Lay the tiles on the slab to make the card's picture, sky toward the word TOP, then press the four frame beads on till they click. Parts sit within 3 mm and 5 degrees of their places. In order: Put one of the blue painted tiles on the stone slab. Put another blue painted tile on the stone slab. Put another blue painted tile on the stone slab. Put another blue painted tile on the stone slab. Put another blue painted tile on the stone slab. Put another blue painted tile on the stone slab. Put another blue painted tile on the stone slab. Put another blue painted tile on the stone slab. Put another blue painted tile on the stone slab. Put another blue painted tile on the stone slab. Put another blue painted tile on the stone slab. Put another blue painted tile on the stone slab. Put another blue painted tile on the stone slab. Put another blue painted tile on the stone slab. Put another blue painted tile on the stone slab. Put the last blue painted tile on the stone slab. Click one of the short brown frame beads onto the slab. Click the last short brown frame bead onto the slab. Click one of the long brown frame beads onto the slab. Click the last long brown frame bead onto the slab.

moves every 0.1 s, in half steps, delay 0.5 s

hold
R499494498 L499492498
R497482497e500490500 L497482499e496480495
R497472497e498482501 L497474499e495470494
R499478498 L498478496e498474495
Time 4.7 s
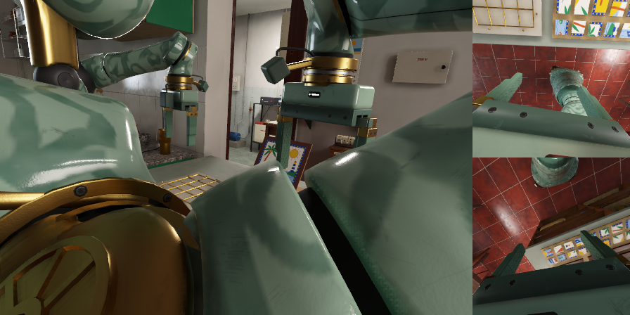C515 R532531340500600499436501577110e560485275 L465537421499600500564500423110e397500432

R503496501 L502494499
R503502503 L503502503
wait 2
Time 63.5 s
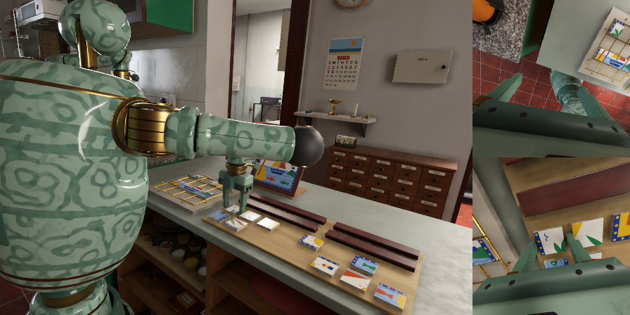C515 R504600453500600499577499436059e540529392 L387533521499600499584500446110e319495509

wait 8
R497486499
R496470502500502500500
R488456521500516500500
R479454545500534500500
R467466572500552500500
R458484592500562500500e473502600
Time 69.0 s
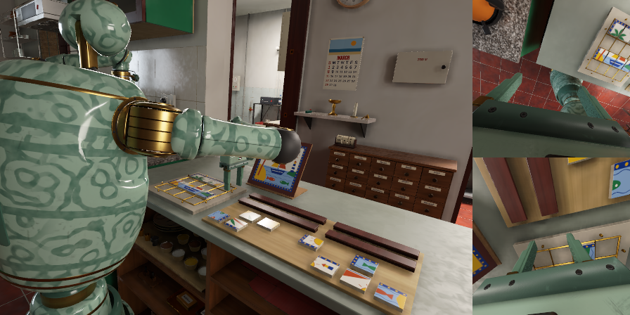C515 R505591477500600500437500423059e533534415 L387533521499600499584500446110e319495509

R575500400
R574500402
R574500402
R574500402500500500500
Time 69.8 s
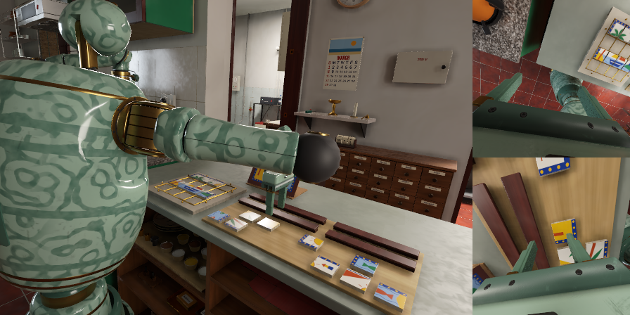C515 R538591434500600499437499422059e538528365 L387533521499600499584500446110e319495509

R520508476
hold
R499498498
hold
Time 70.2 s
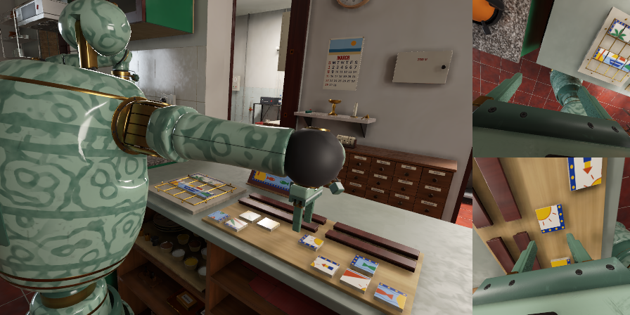C515 R554592414500600499437499422059e532524348 L387533521499600499584500446110e319495509

hold
R500500500
hold
R501500502
hold
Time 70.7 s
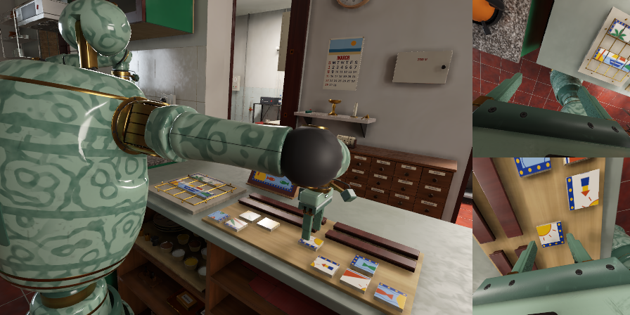C515 R557593409500600499437499422059e530523345 L387533521499600499584500446110e319495509

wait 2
R501518497
R502534495
R501530497
R500518500
hold
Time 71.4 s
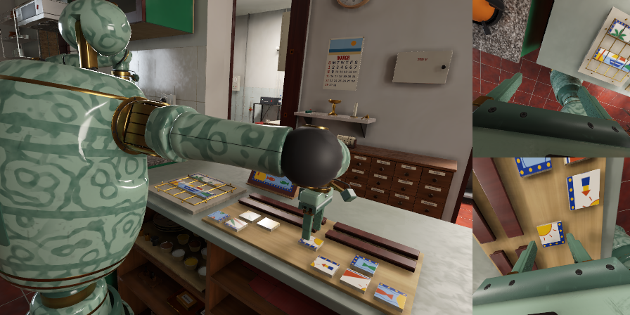C515 R557593409500600499437499422059e530523345 L387533521499600499584500446110e319495509

hold
R499500498499500498487
hold
R500500500500500500500
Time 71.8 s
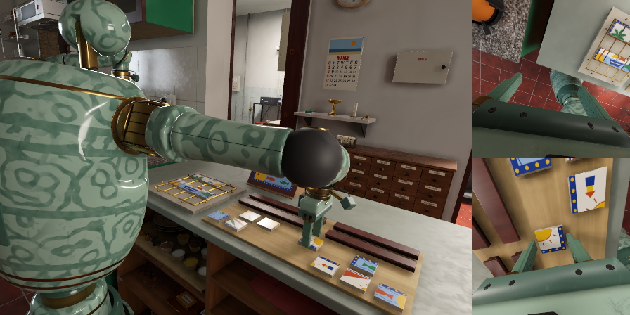C515 R558599409500600499437499422059e531523346 L387533521499600499584500446110e319495509

hold
R500500500500500500493
R499500498500500500504
hold
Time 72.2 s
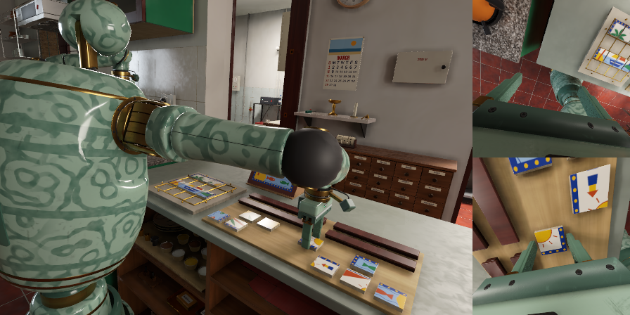C515 R558600409500600498437499422051e531524346 L387533521499600499584500446110e319495509

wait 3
R498484501
R497470503500496500500
R486458522500476500500
R470454545500452500500
R454468567500432500500
R443484583502418499500
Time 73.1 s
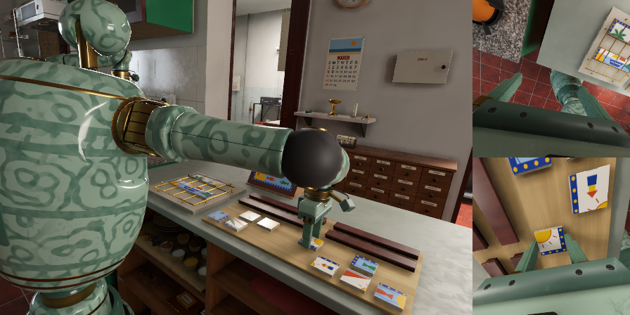C515 R558599409500600498437499422051e531524346 L387533521499600499584500446110e319495509

R438494590502412499500
R437498593502410499500e526510576
R437498593502410499500e523508589
R439496592502412499500e517510591
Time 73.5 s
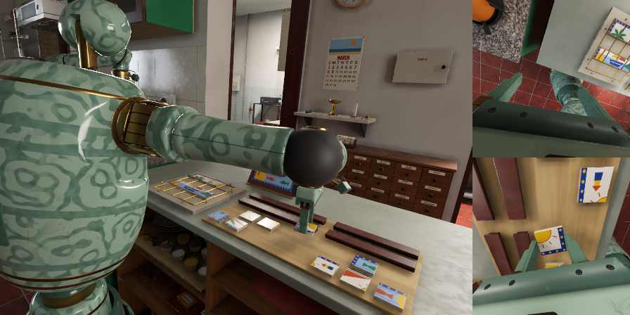C515 R554592414501600498452499412051e532523347 L387533521499600499584500446110e319495509

R438500590500412500500e513508595
R438498590500410500500
R437496593502410499500
R438498590502412499500
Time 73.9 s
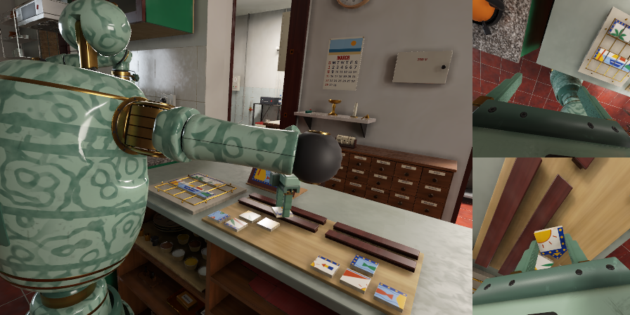C515 R540590436501600500525499403051e537527362 L387533521499600499584500446110e319495509

R438498590500412500500
R438496590500412500500
R438498590500412500500
R438498590500410500500
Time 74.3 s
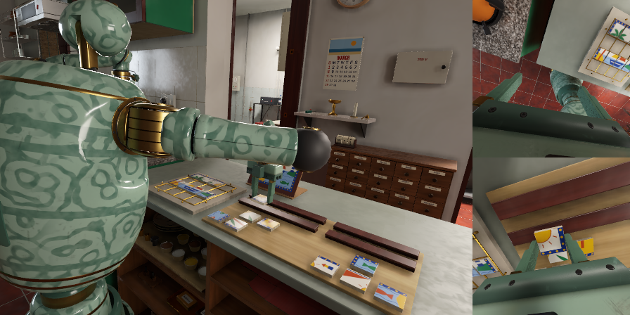C515 R526590456500600500581499441051e540528383 L387533521499600499584500446110e319495509

R441500588502412499500
R445504582503416501500
R457510564500430500500
R472512544502448499500
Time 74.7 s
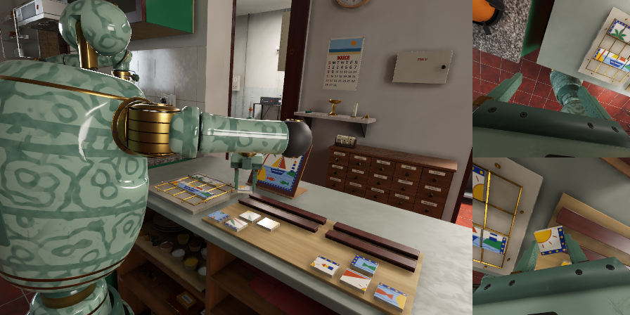C515 R512590477500600499600500505051e537527406 L387533521499600499584500446110e319495509

R487508519502472499500
R497502503
hold
hold
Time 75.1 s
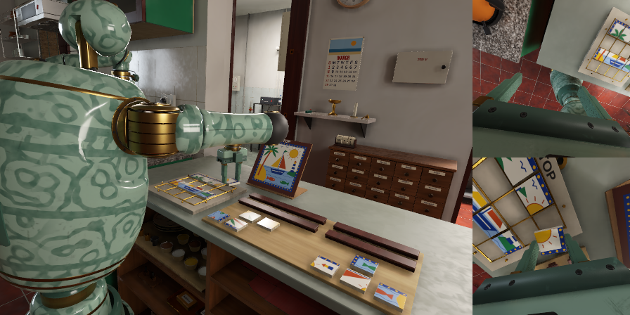C515 R499591495500600498576501565051e527525427 L387533521499600499584500446110e319495509

hold
hold
hold
R501498497
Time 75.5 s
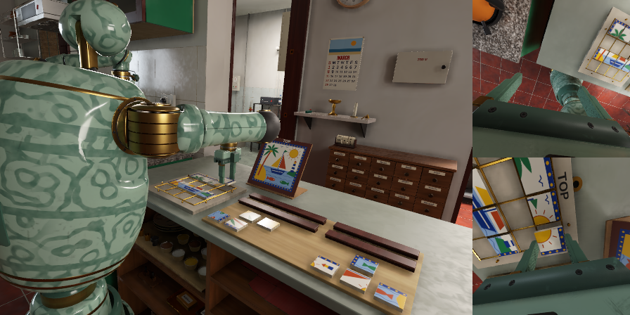C515 R497593499500600499563501578051e522525433 L387533521499600499584500446110e319495509

hold
R499498498
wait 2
R500518500
R498536501
R498532501
R500518500501500502510
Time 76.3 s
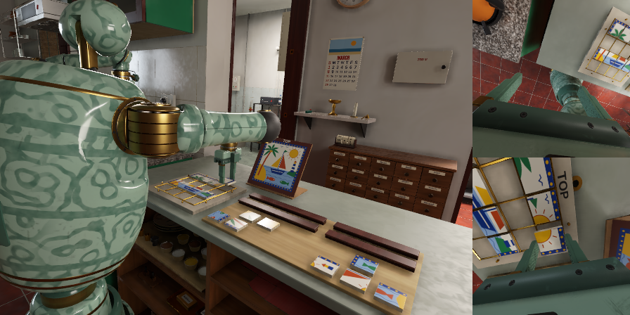C515 R497593499500600499563501577051e522525433 L387533521499600499584500446110e319495509

R501506497501500502508
R501502497500500500500
hold
hold
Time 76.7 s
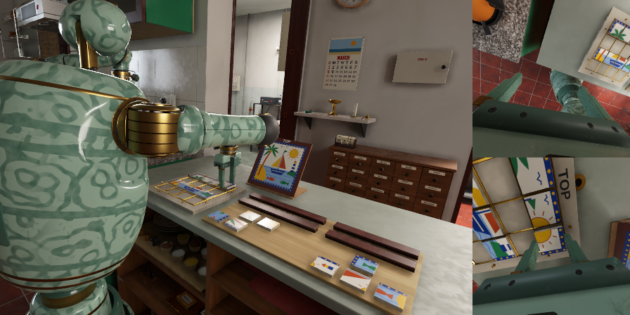C515 R497597499500600499563501577051e522527434 L387533521499600499584500446110e319495509

hold
R499498498
hold
hold
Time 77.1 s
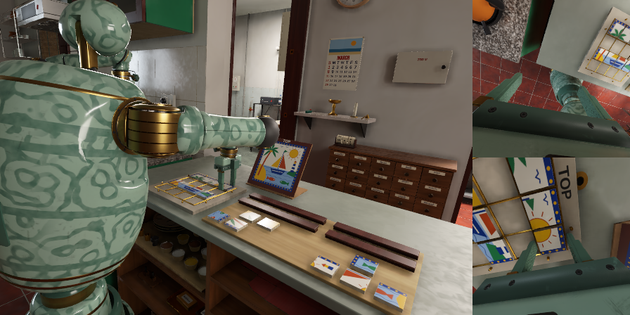C515 R497599499500600499563501577059e522529434 L387533521499600499584500446110e319495509

R499484498
R498470492
R503464463
R510464430
R514478397
R516492376
R517500369
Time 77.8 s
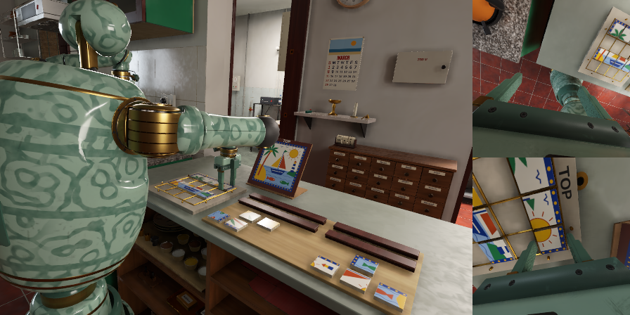C515 R497598499500600499563501577059e522528433 L387533521499600499584500446110e319495509

R518500366
R518502366
R516502367
R517504374
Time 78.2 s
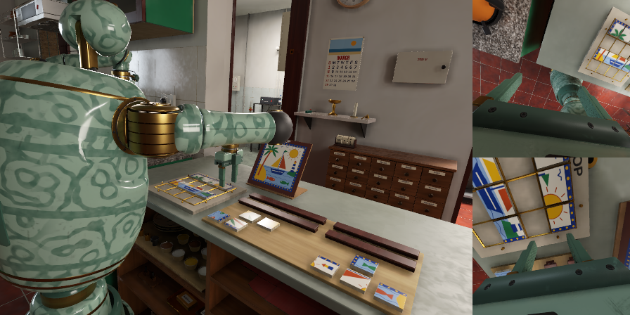C515 R498591485500600500563500577059e530524422 L387533521499600499584500446110e319495509

R516506381
R513508404
R509512432
R504508465
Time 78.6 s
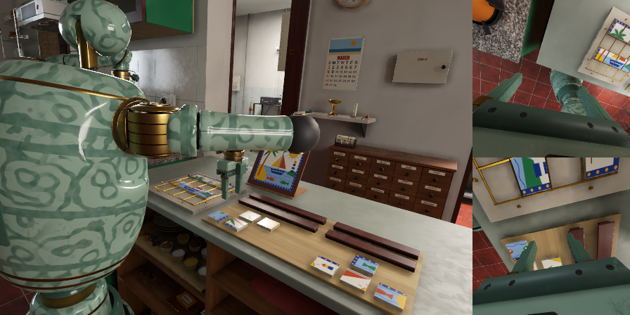C515 R502591457500600500563499577059e539523396 L387533521499600499584500446110e319495509

hold
hold
hold
R499520498
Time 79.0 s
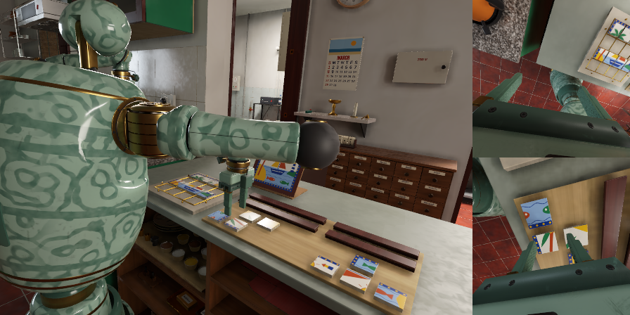C515 R506592432501600500563499577059e539524369 L387533521499600499584500446110e319495509

R500538500
R500532500
R502518499
hold
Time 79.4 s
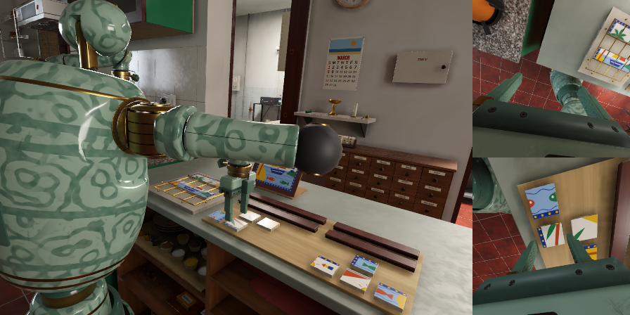C515 R506593428500600500563500577059e538524365 L387533521499600499584500446110e319495509

R499502498
R498500501500500500487
hold
hold
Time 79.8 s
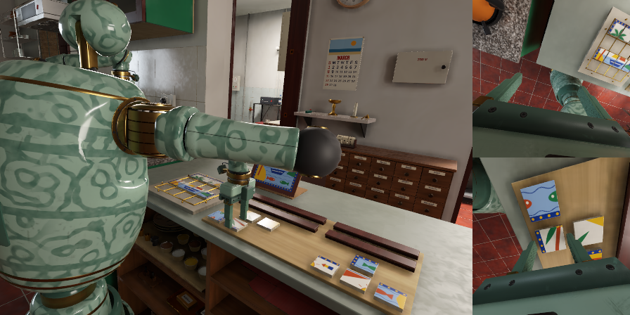C515 R506599428500600499563500577059e538526366 L387533521499600499584500446110e319495509

hold
R499498498500500500493
R499498498500500500504
hold
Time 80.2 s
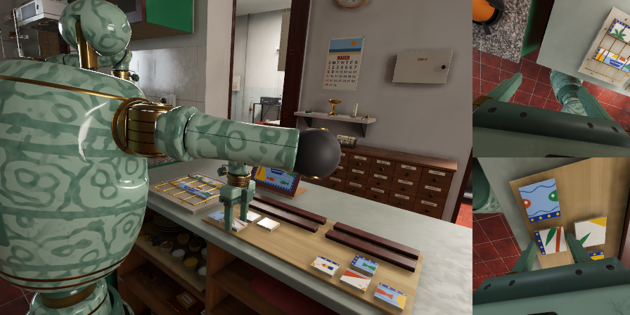C515 R506600428500600499563500577051e538526366 L387533521499600499584500446110e319495509

R500500500
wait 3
R499484498
R497468503500502500500
R484458523500514500500
R471456546500528500500
R456468573500538500500
R446484593500546500500
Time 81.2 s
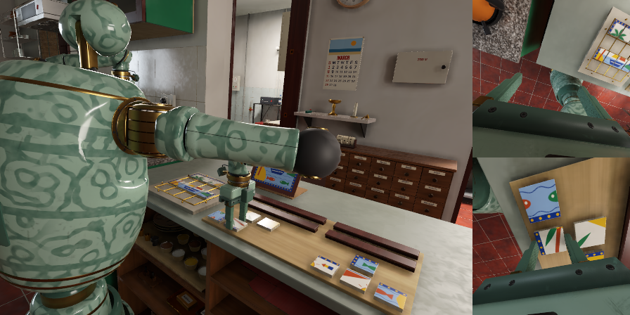C515 R506599428500600499563500577051e538526366 L387533521499600499584500446110e319495509

R442494599500550500500
R440498600502550499500e478510631
R440500600502550499500
R440498600502550499500
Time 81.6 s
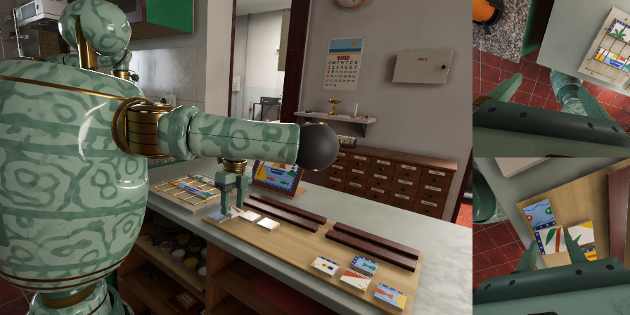C515 R502591435501600499574500567051e540524372 L387533521499600499584500446110e319495509

R440498600503548501500
R441498602503550501500
R441500602502550499500
R442500599502550499500
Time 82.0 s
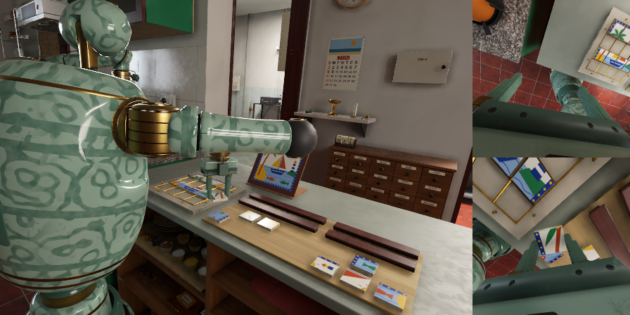C515 R489590457501600498594500535051e538526401 L387533521499600499584500446110e319495509

R442498599504550498500
R443498601504550498500
R444502598503550501500
R448506592503548501500
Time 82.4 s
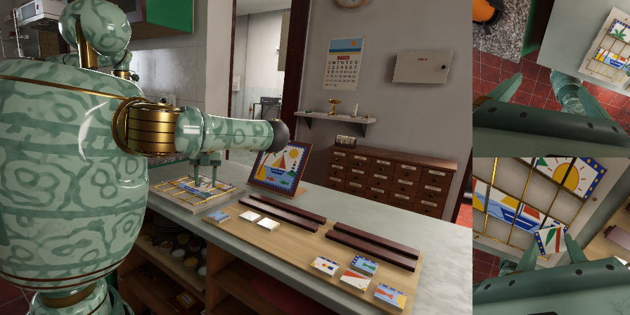C515 R476590479500600498600500497051e527530426 L387533521499600499584500446110e319495509

R460510571504540498500
R474512549504528498500
R489508525503516501500
hold
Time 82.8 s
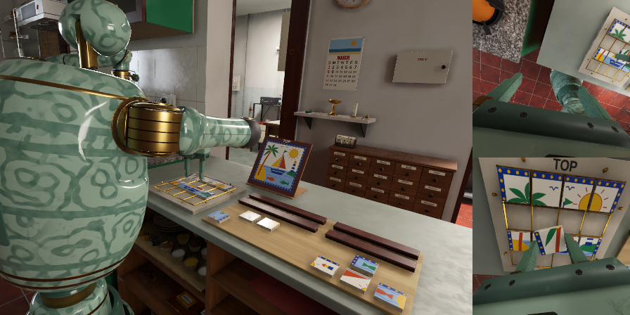C515 R462590501500600498592499460051e510532444 L387533521499600499584500446110e319495509

R504500500502500499500
hold
hold
hold
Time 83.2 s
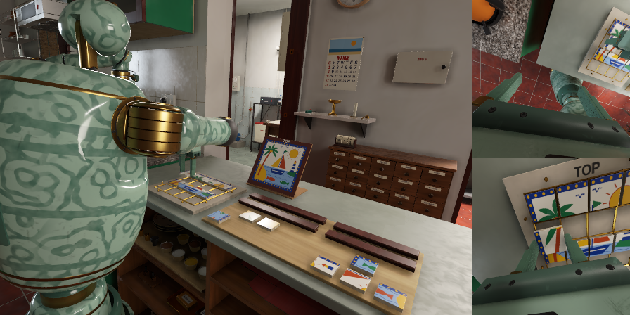C515 R454592515499600498578499437051e493533454 L387533521499600499584500446110e319495509

R501520502
R501538502
R500534500
R500518500500500500510
R499506498500500500508
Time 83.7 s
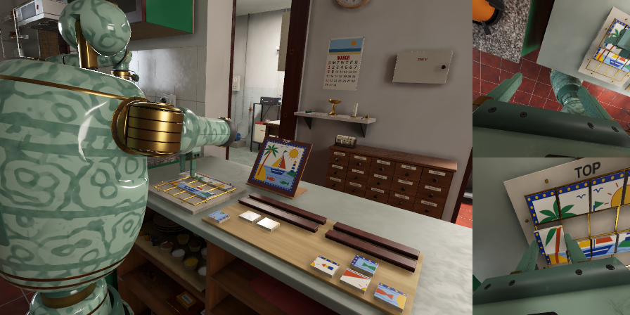C515 R454592515499600499577500436051e493534454 L387533521499600499584500446110e319495509

hold
hold
hold
hold
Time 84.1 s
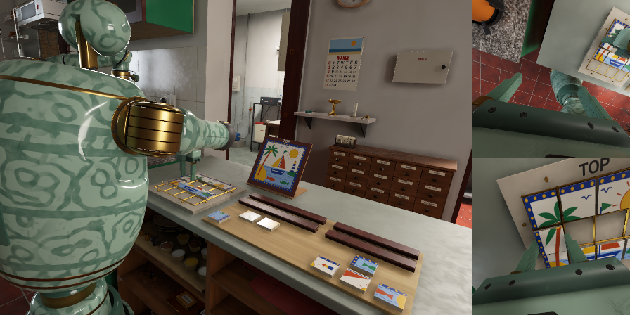C515 R454598516499600499577500437051e491537454 L387533521499600499584500446110e319495509

R501484497
R506470493500502500500
R522464472500508500500
R543466445500516500500
R565476420500524500500e593506444
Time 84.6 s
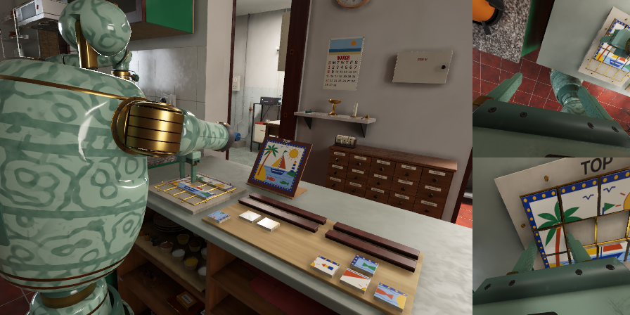C515 R454599516499600499577500437059e491538454 L387533521499600499584500446110e319495509

R576492406500530500500
R581500399498532501500
R583500398498530501500
R581500399498530501500
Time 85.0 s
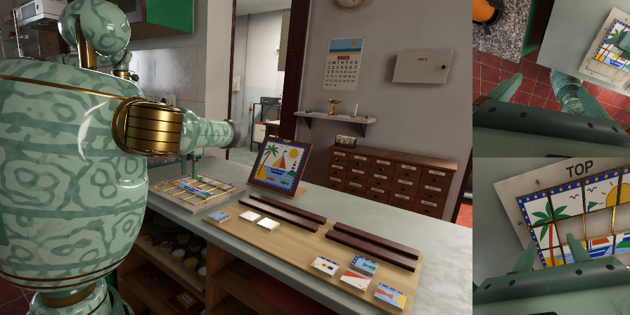C515 R458593512500600499574500433059e496535453 L387533521500600499584500446110e319495509

R583500398497532499500
R583502398497532499500
R581502399498532501500
R582502396498532501500
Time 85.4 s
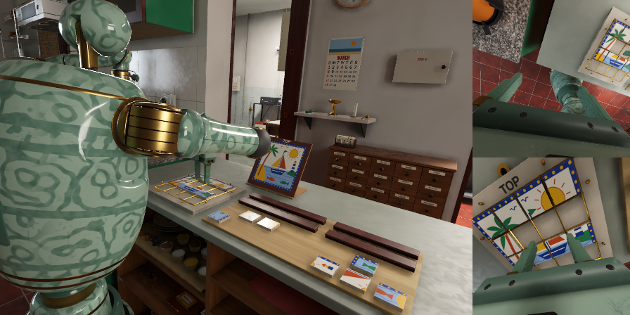C515 R475591491499600500558501418059e517537437 L387533521499600499584500446110e319495509

R581500399498530501500
R581500399497530499500
R584500400497532499500
R582500401498532501500
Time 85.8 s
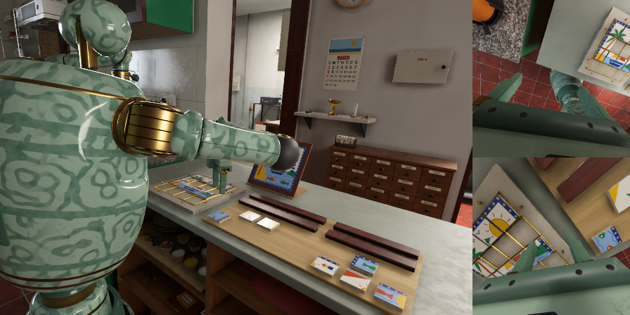C515 R493591470500600500537500407059e532538414 L387533521499600499584500446110e319495509

R584500400500532500500
R583500398500532500500
R581500399498532501500
R582500401497530499500
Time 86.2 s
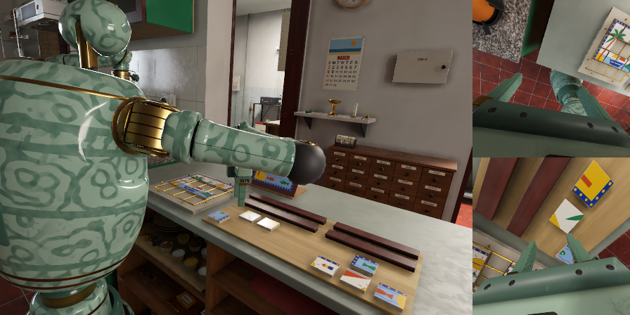C515 R511591448500600500515500401059e539536385 L387533521499600499584500446110e319495509

R583500403499530498500
R582500401500532500500
R582500401500532500500
R582500401499530498500
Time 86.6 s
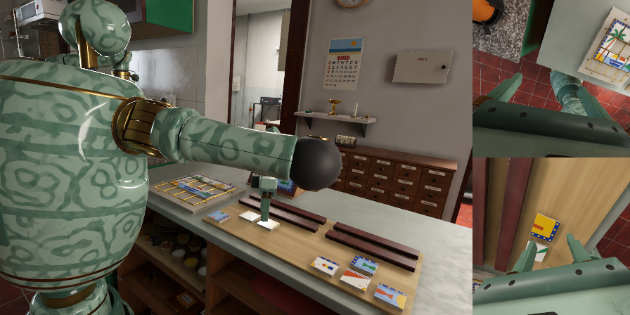C515 R529591425500600500490500400059e536528357 L387533521499600499584500446110e319495509

R582500401499530498500e472484467
R579502404499532498500e477494473
R574504411499530498500
R558508430497524499500
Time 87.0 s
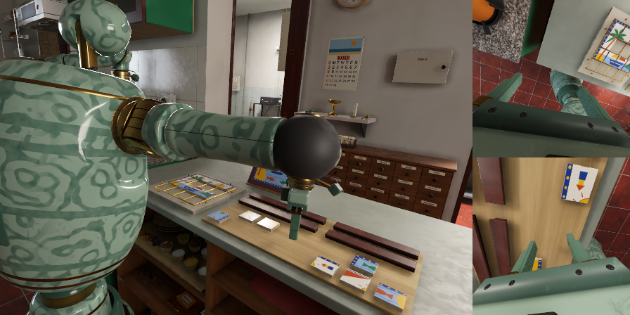C515 R547591404499600499467499406059e527518339 L387533521499600499584500446110e319495509

R541508450497518499500
R521506475
R506502493500502500500
hold
